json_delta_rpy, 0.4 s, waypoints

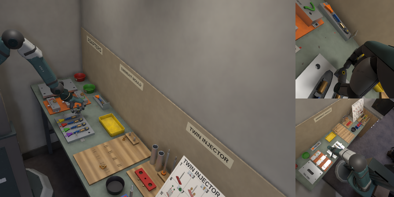R -45 -517 57, -15 -1 -99, -2 -100 1, 9, tips 18 30 106, 18 63 108, 6 44 63. Base. Camera -1252 -86 1069, 63 -53 -57, -57 -81 12

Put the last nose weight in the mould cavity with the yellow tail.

{"arm": {"position": {"x": 3.2, "y": 1.1, "z": -8.1}, "rotation": {"roll": -0.4, "pitch": -0.3, "yaw": -0.5}, "grip": 0.00, "thumb": {"thumb_x": 0.0, "thumb_y": 3.9, "thumb_z": -2.4}, "index": {"index_x": 1.0, "index_y": -6.6, "index_z": -2.8}, "middle": {"middle_x": 0.0, "middle_y": 0.1, "middle_z": 0.0}}, "base": {"forward": 0.2, "left": 0.0, "turn_left": 0.0}}
